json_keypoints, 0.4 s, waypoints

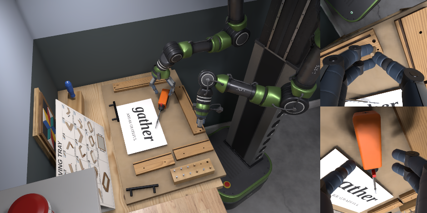R 380 -255 948, 4 23 -97, -69 71 14, 55, tips 0 -36 145, 12 36 147, -12 36 146. L 349 6 950, -5 -3 -100, 72 69 -6, 0, tips 0 7 145, 12 -9 147, -12 -3 144. Base. Camera 881 530 1951, -33 -55 -77, -84 55 -3
{"right": {"points": [375.7, -282.0, 1064.7, 406.6, -281.4, 942.8, 354.3, -228.2, 953.1], "thumb": [0.0, -36.5, 145.0], "index": [11.5, 35.9, 146.8], "middle": [-11.5, 36.0, 146.1]}, "left": {"points": [354.4, 9.8, 1069.8, 356.1, 12.5, 949.4, 341.6, -1.2, 950.5], "thumb": [0.0, 6.7, 144.7], "index": [11.5, -9.2, 147.3], "middle": [-11.5, -3.2, 144.2]}, "base": [0.0, 0.0, 0.000]}

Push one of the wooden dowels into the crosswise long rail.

{"right": {"points": [375.7, -281.7, 1064.8, 406.5, -280.9, 942.9, 354.3, -227.5, 953.3], "thumb": [0.0, -36.3, 145.1], "index": [11.5, 35.8, 145.9]}, "left": {"points": [353.7, 8.9, 1069.7, 355.2, 11.0, 949.3, 340.7, -2.7, 950.5], "thumb": [0.0, -0.3, 141.7], "index": [11.5, 3.3, 141.8], "middle": [-11.5, -1.4, 143.3]}, "base": [-0.2, 0.0, 0.001]}
